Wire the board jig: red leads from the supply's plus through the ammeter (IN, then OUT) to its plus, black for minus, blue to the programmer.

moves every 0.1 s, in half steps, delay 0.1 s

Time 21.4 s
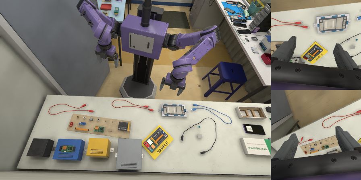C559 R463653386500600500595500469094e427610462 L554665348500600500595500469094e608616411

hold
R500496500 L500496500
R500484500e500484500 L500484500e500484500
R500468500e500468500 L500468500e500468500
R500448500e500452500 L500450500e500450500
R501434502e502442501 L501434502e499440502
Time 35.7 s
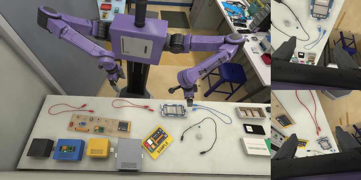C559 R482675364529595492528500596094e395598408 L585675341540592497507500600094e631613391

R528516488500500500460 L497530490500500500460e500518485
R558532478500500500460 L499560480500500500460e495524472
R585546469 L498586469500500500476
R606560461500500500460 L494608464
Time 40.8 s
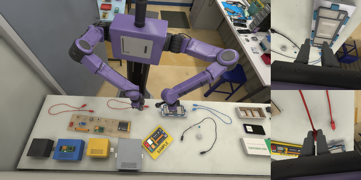C559 R512715340530595491528501596011e433615373 L571711337540591497506500600030e616619366

R352466482e378494556 L360516548
R357468483e388498559 L360516548
R374472484e405500557 L362516548
R399480488e430504546 L367516546
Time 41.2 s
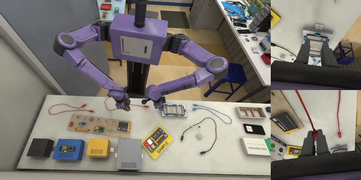C559 R490709337530595491528501596011e413613381 L550714344541591498506500600030e599620353

R434488493e456504530 L384514540
R464494497e478504516 L411510530
R485496498501500502500 L441508520
R496498499 L468504511
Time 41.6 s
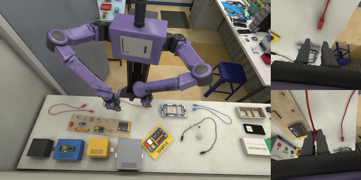C559 R477706335530595491528500596011e404614387 L531716350541591498506500600030e581624347

hold
hold
hold
hold
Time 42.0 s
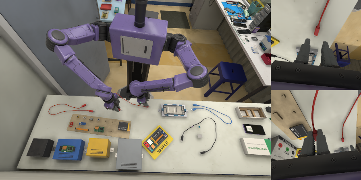C559 R476706335529595491528500596011e404614387 L527717352540592498506500600030e578626346

L500512500500502500500
L502526499500504500500
L502548499500506500500
L502562499500506500500
L502566499500506500500
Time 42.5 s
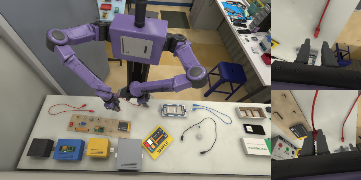C559 R476706335529595491528500596011e404614387 L527720352540592497507500600030e577627345

L502558499
L502542499
L501526502
hold
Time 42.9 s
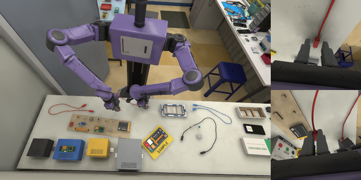C559 R476706335529595491528500596011e404614387 L527729351540592496510500600030e575633345

L500506500
hold
hold
L500504500500500500470
hold
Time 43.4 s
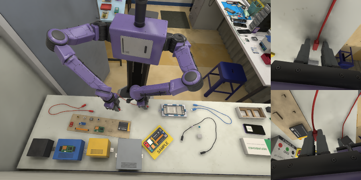C559 R476706335529595491528500596011e404614387 L527730352540592496510500600030e574634345

hold
hold
R500498500 L500502500
R500490500 L502492499501502502500
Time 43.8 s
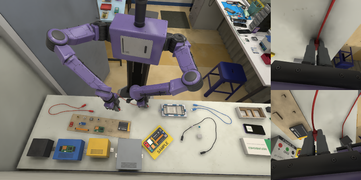C559 R476706335529595491528500596011e404614387 L527730352540592496510500600011e574634345

R500478500500502500500 L501478498
R498458501500508500500 L501450496500510500500
R499440502500516500500 L500424494500518500500
R495430503500528500500 L499404490500530500500
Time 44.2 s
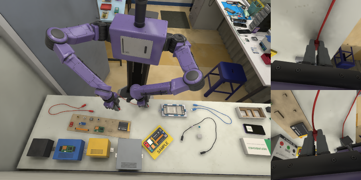C559 R476703335529595490530500595011e403612388 L527726351539592495513500599011e575632345

R493426504500538500500e497448534 L500392485500538500500
R491426505502546499500 L499386482499546498500
R489428505502550499500 L501382479499550498500
R488428503500552500500 L499382480499552498500
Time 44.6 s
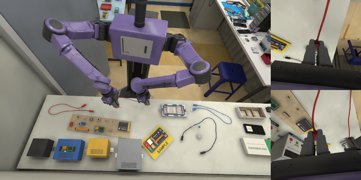C559 R475691335527595485548500587011e403604393 L527710349537592487532500595011e578620347

R487428506500552500500 L499382480500552500500
R486428508500552500500 L498384478499552498500
R481432513500552500500 L500386475500552500500
R476436517500552500500e508448554 L499394465499552498500
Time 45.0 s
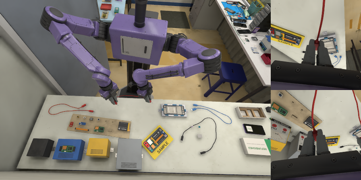C559 R473680336522595478571500571011e405594400 L527692345532592477558500582011e584606353

R467440523500550500500 L498402455500552500500
R462446527500550500500 L498410445499552498500
R458454528502550499500 L496416439500554500500
R457468526502546499500 L485428446499554498500
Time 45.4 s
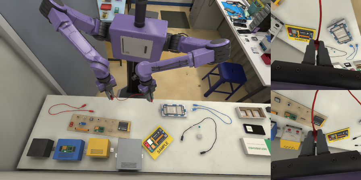C559 R468671340515595473587500549011e406586409 L526676339525592469578500562011e591598360

R456484522501544502500 L469444461500554500500
R455500518501540502500 L437468488500552500500
R455512516500538500500e503484528 L407492515500552500500
R452518515500536500500 L382510540500552500500
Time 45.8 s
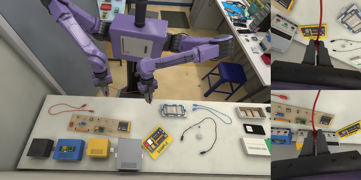C559 R461668343508595470596500527011e407581417 L521668333515592463593500538011e594595363

R452520515500534500500 L369522552500552500500
R454522513500534500500 L369528552500550500500
R460526505500532500500 L379536543501546502500
R469534486500526500500 L404546513501536502500
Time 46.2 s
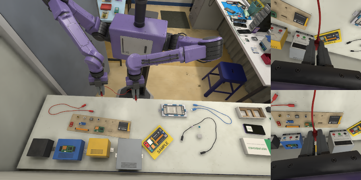C559 R454671345503595469600500508011e407579420 L501671340506592460599499511011e580594359

R479542462500520500500 L430556479501526502500e446540469
R491554436e526514427 L456568444
R502562417e529528409 L472576420
R507566409e530538403 L483580407
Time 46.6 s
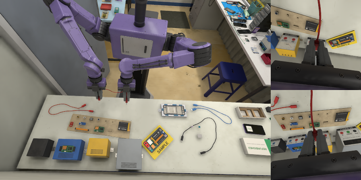C559 R450678340500595469600500498011e411579416 L490679337500592460600499497011e570599355

R509562411e529542407 L488582404
R509550427498500501500e523538425 L490580403
R506536447 L492580403
R504522468 L491578405
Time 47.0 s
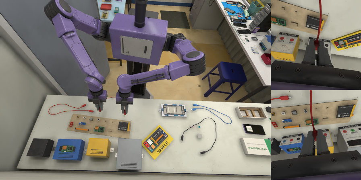C559 R452687326499595470600500497011e415584401 L488691322499592461600499497011e566607350

L492574411
R502504493 L495560427
L496546445
L499528467
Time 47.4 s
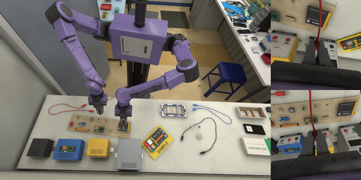C559 R452690323499595469600500497011e416587397 L487702309499592461600499497011e562616347

hold
hold
hold
hold
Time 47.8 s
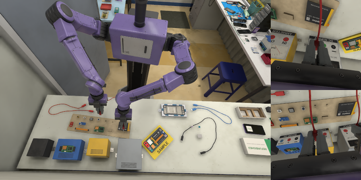C559 R452690323499595469600500497011e417587397 L487705306499592460600500497011e561619347

L500510494
L500522485
L499544473
L498560461
L499570457
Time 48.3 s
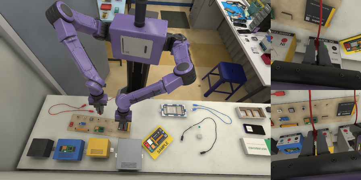C559 R452689323499595469600500497011e417587397 L487709304499592460600500497011e560621346

L498568455499500502500
L500554461
L499536467
L501520473
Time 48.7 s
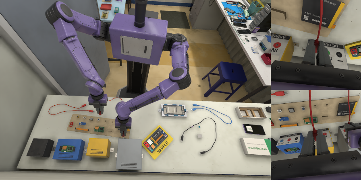C559 R452690323499595469600500497011e417587397 L486719297499592460600500497011e557629345

L500508477
L499502482
L498500486
L499500490
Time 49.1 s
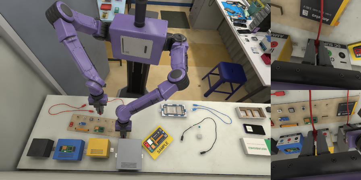C559 R452689323499595469600500497011e417587397 L486721294499592460600500497011e556632345

hold
hold
hold
hold
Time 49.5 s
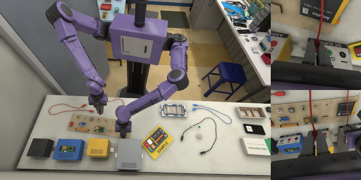C559 R452689323499595469600500497011e417587397 L486721293498592460600500497011e556633345

hold
L500500494
L499500488498500499500
L499500480
L499502473496500499500
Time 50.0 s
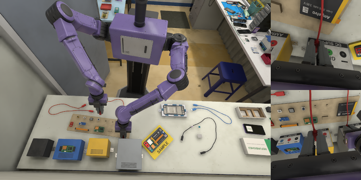C559 R452689324499595469600500497011e417587397 L486721292499592460600500497011e555633345

L500502469
L498502469494500502500
L499502473
hold
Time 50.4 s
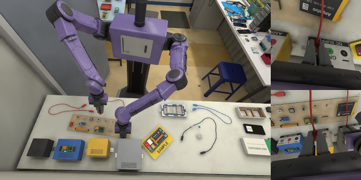C559 R452689324499595469600500497011e417587397 L486721291499592460600500497011e554634346

hold
hold
L499500482
L499500490496500501500
L499500496498500501500
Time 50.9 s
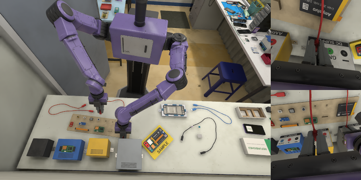C559 R452689324499595469600500497011e417587397 L486721291499592460600500497011e554634346

L501500504500500500500
hold
L499500504
hold
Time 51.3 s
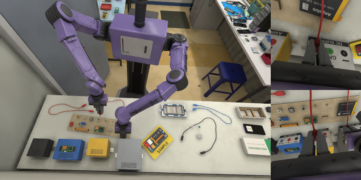C559 R452690323499595469600500497011e417587397 L486721291499591460600500497011e555633345

hold
L499500504502500499516
hold
hold
hold
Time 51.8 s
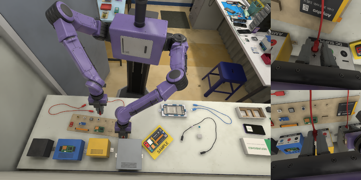C559 R452690323499595469600500497011e417587397 L486721291499592460600500497027e555633345

L501496502
L502488506
R501504496 L502474514
R505512488 L504456524
R512526474 L513440532
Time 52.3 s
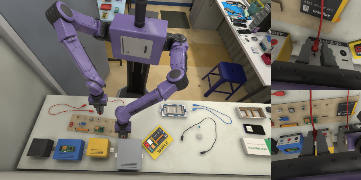C559 R452690323499595469600500497011e417587397 L486719292499592460600500497027e555632345

R521544455 L526428536
R529560438 L543424538
R532570427 L562424537
R531566431 L565434532
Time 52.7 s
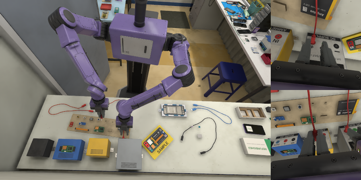C559 R454695318499595470600500497011e420591391 L489709297499592460600500497027e561623346

R524554444 L557450526
R517536462e516540469 L538466519
L522482511500500500500
hold
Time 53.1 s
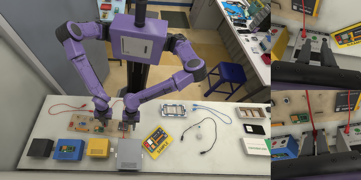C559 R459704308499595470600500497011e426600382 L498700302499592460600500497027e571615347

hold
hold
hold
R500510494
R500522485
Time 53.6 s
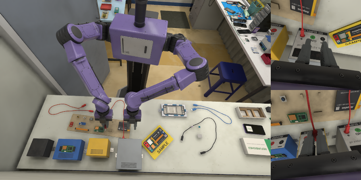C559 R459705307499595469600500497011e426601381 L499699302499592460600500497027e573615348

R499544473
R500560461
R501570456
R501568456
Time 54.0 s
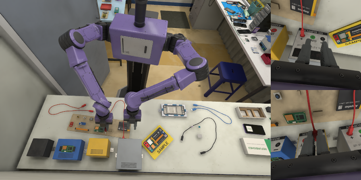C559 R459712303499595470600500497011e427606378 L499699302499592460600500497027e573615348

R500554461
R499538467
R498520471
R500508477
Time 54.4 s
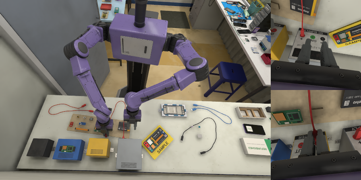C559 R459720297499595470600500497011e430616374 L499699302499592460600500497027e573615348

R499502482
R500500485
hold
hold
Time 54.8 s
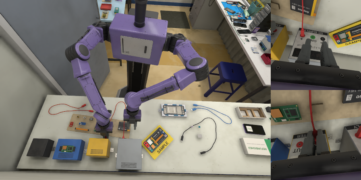C559 R459721294499595470600500497011e431619373 L499699303499592460600500497027e573615348

L500500500
hold
hold
R500500494
R501500487498500499500
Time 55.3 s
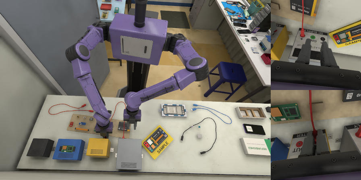C559 R459721294499595469600500497011e431620372 L499699303499592460600500497027e573615348

R499500480496500499500e497516497
R500500475
R498500471
R498500471496500499500
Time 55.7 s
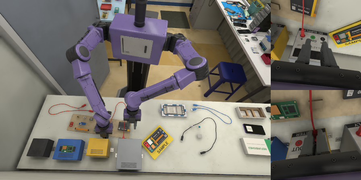C559 R459721292499595469600500497011e431621372 L499699303499592460600500497027e573615348

R499500473
hold
hold
hold
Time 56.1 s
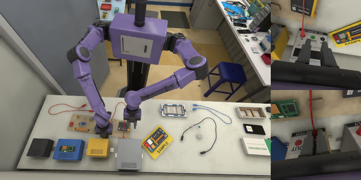C559 R459721292499595469600500496011e431623372 L499699304499591459600500497027e573615348

hold
R497500482
R499500490496498501500
R499500498498498501500
R499500504
hold
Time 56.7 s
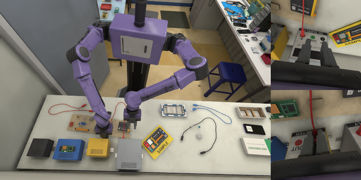C559 R459721292499595469600500497011e431622372 L499699303499592460600500497027e573615348

R501500504
R501500504500500500500
hold
R499500504
